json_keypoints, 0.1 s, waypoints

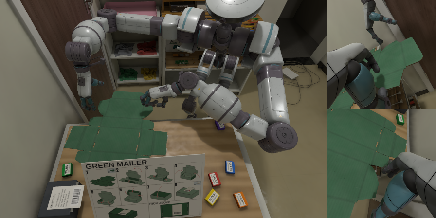R 636 -505 84, -37 -4 -93, 92 11 -38, 119, tips 21 -14 152, 30 130 154, 6 130 154. L 553 -226 44, 21 -26 -94, -52 78 -34, 27, tips 24 -25 134, 25 -91 135, 8 -54 93. Base. Camera 1091 73 818, -56 -24 -79, -40 91 1
{"right": {"points": [680.8, -500.8, 195.2, 571.9, -512.9, 110.2, 699.8, -497.6, 57.9], "thumb": [21.4, -13.7, 151.9], "index": [29.9, 129.7, 153.6], "middle": [5.8, 130.3, 154.5]}, "left": {"points": [527.9, -194.8, 157.0, 541.0, -207.9, 36.1, 565.7, -244.8, 52.0], "thumb": [24.2, -25.2, 133.6], "index": [24.7, -91.2, 134.9], "middle": [8.5, -54.3, 93.2]}, "base": [0.0, 0.0, 0.000]}

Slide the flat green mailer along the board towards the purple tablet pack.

{"right": {"points": [689.9, -496.7, 160.2, 581.1, -508.9, 75.2, 709.0, -493.5, 22.9], "thumb": [21.2, -13.5, 151.9], "index": [30.0, 129.5, 153.6], "middle": [5.7, 130.2, 154.5]}, "left": {"points": [527.1, -202.1, 135.1, 539.3, -214.7, 14.0, 564.9, -252.2, 30.1], "thumb": [24.3, -25.1, 133.5], "index": [24.8, -90.7, 135.6], "middle": [8.8, -54.3, 92.7]}, "base": [0.2, -0.4, 0.001]}
